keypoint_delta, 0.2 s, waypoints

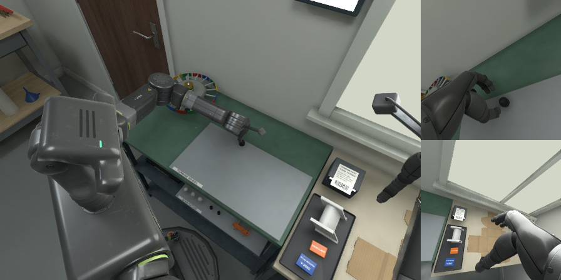R 348 403 200, 0 100 0, 87 0 50, 96, tips 15 -12 123, 21 106 124, 4 106 125, -13 107 122, -28 104 102. L 132 869 667, -1 100 1, -39 0 -92, 40, tips 15 -19 124, 24 -74 125, 6 -74 125, -10 -40 66, -22 -39 59. Base. Camera 943, -1 80 59, 100 1 0

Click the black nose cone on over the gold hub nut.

R500500500499499500499500500 L504506495502500504499500496t500500500i500500500m500500500r500500500l500500499 B500500500
